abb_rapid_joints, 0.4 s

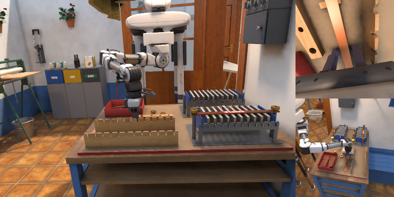R joints 62 97 -97 98 96 -82 -55, 751 -117 32, 0 0 -100, 100 1 0, 36. Torso joints 681. Base. Camera 1578 -3 391, -96 -6 -29, -5 100 -5
MoveAbsJ [61.6,97.2,-97.0,98.4,96.1,-82.0,-54.8], vmax, fine, tool0;
g_MoveTo 35.8;
Set_torso [681.0];
Set_base [0.0,0.0,0.0];

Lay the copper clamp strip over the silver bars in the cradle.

g_MoveTo 0.0;
Set_base [0.1,0.0,0.0];
